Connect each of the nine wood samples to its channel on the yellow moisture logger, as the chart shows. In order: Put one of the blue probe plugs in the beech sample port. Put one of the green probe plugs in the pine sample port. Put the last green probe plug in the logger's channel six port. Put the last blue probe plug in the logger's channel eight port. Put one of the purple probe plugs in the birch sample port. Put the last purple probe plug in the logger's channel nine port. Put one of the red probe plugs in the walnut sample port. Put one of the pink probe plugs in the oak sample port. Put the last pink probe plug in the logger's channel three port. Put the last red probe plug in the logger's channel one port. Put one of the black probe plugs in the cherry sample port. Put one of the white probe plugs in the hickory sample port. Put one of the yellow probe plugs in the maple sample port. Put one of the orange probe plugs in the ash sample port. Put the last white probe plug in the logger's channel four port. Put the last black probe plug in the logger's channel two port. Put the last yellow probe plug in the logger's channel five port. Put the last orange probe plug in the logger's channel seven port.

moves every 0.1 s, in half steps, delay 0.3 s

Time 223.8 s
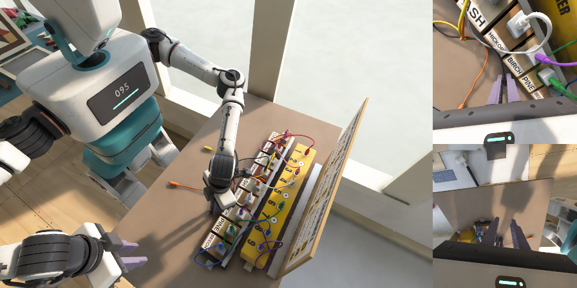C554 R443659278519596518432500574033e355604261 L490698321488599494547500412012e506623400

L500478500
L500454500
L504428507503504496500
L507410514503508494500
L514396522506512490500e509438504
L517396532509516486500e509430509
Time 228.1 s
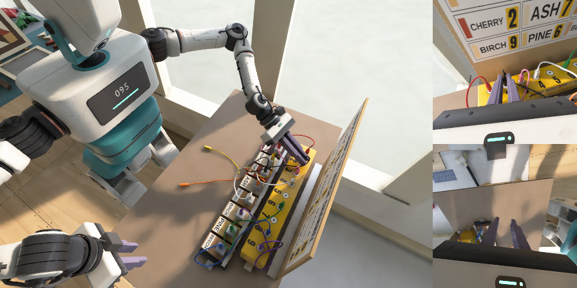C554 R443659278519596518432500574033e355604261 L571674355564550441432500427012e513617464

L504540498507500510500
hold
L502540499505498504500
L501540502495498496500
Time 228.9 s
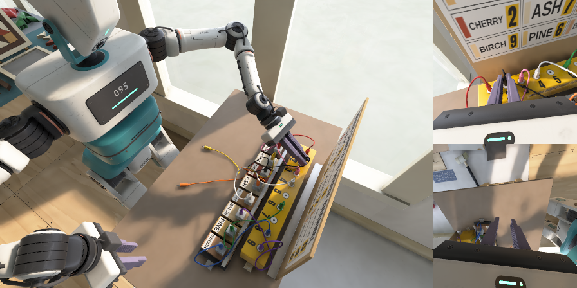C554 R442659278520596518432500574033e355604261 L571675354564551442433501426012e513617463

L500514500
L500506500503500505500
L500498500
L500496500
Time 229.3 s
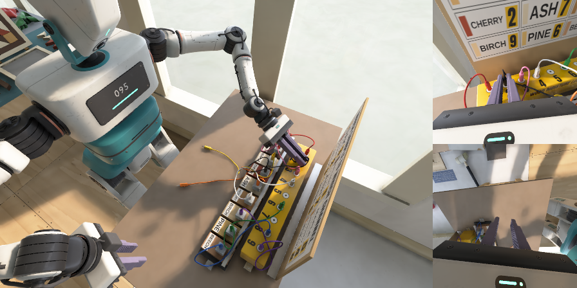C554 R442659278520596518433500574033e355604261 L571675355566545439432500427012e512621465

hold
hold
L500500500
L500502500500500500515
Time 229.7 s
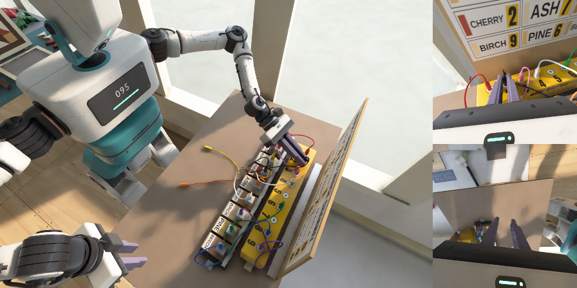C554 R443659278519596518433500574033e355604261 L571676355565547440432500427012e512619465

hold
hold
hold
hold
hold
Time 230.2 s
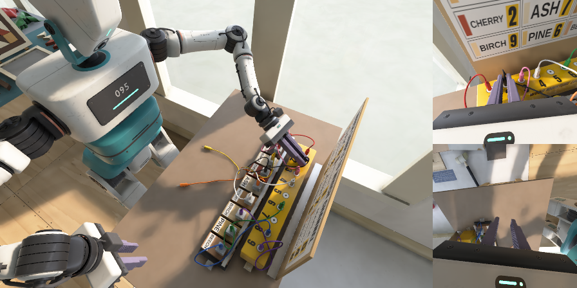C554 R443659278519596518432500574033e355604261 L571676355565547440432500427012e512619464

L500502500
hold
hold
L489488510
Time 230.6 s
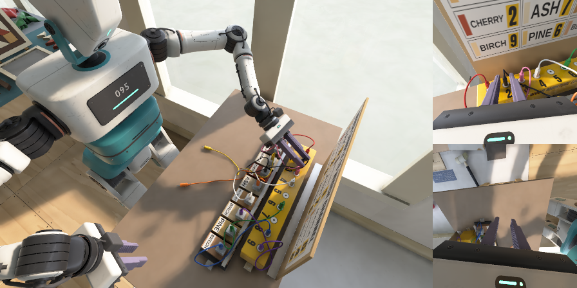C554 R443659278519596518432500574033e355604261 L571676355565547440432500427027e512619464

L475472522
L462452536
L453438543
L449428545504500503500
L448426543508498507500
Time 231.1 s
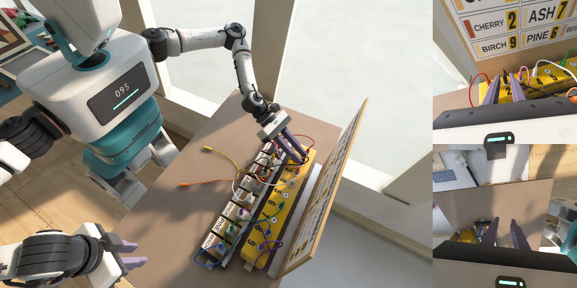C554 R443659278519596518432500574033e355604261 L568672358565547440432500427027e511618468

L443440533517494518500
L433462524526492532503
L419496522535492540500e517450468
L408528526538492546500e521454455
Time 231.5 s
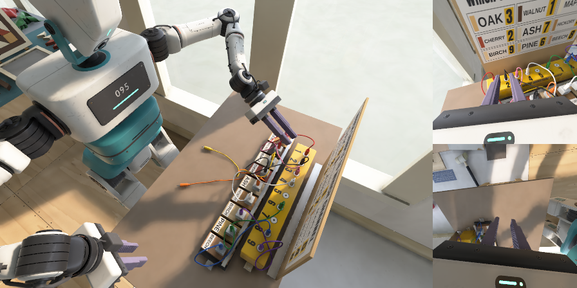C554 R443659278519596518432500574033e355604261 L556657368564552443433500425027e506610479

L402542529538490546500e524468447
L402544529537488548500
L402546529535488549500
L402550529535490549500
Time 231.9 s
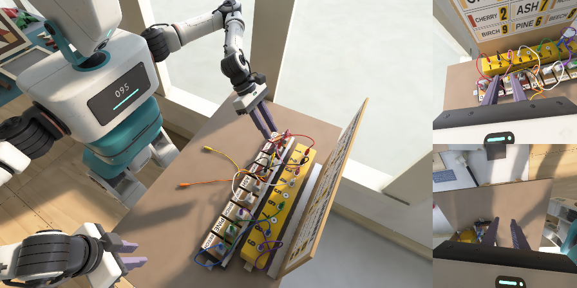C554 R443659278519596518432500574033e355604261 L538657373547580463438499421030e508601475

L401552527533490550503
L403552526532490551500e516508449
L405554525531490549500e514514454
L408554526530490548504
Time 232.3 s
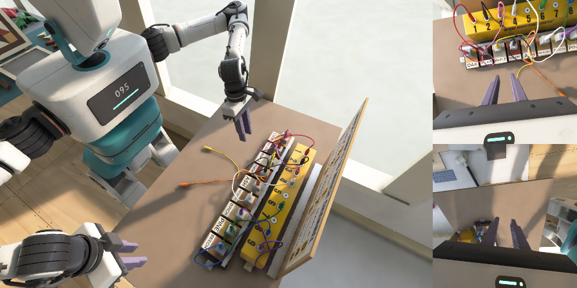C554 R443659278519596518432500574033e355604261 L520666379521597486444500417030e513598463

L408554523527490547500
L412550522524490546500
L430540517518492538500
L450528513512494527500
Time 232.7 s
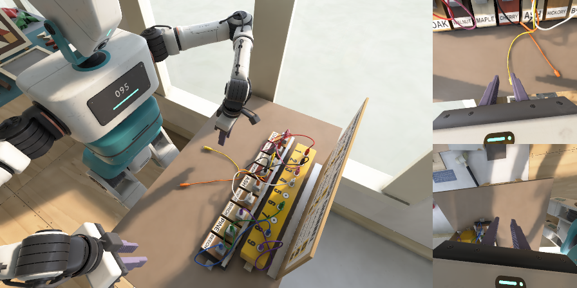C554 R443659278519596518432500574033e355604261 L497679385480597511452500412034e516602453

L472514508507496514500
hold
L500500500500500500500
hold
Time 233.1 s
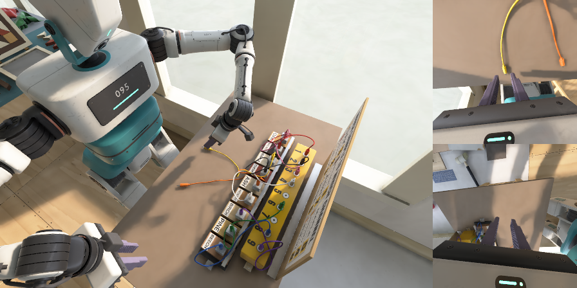C554 R443659278519596518432500574033e355604261 L483687388455587521457500410034e517611448

L502502499
L500512500
L496526502500498500500e500504500
L496534502500496500500
L497536499
L498534501
